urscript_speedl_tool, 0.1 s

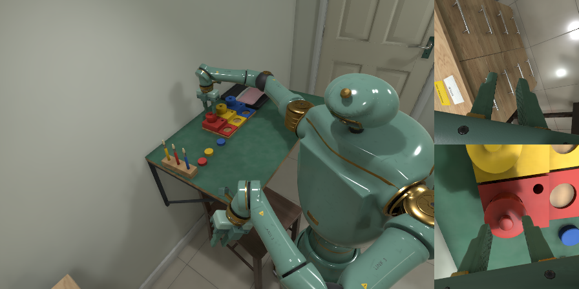R -121 719 1130, 0 100 0, 85 0 -53, 39. L -77 713 383, -49 86 -13, 83 50 22, 25. Base. Camera 1782, -8 65 76, 99 12 0

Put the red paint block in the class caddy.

speedl(in_tool([-0.107, 0.056, -0.001, 0.01, -0.02, 0.01]), a=5) # right
rq_move(161) # right
speedl(in_tool([0.000, 0.000, 0.000, 0.00, 0.00, 0.00]), a=5) # left
rq_move(196) # left
set_base([0.000, 0.000, 0.00])
